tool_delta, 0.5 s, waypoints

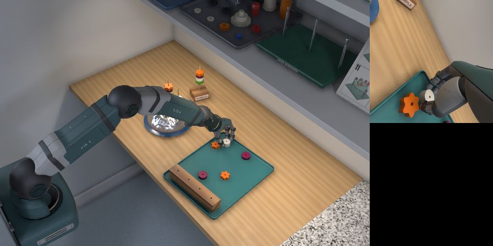R 152 1296 1231, 21 97 -14, 60 -2 80, 23, tips 15 27 124, 21 65 125, 4 65 125. Camera 1316, 0 70 72, 100 1 0

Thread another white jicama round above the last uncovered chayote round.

R502497472500500499485t500504499i499497499m500498499
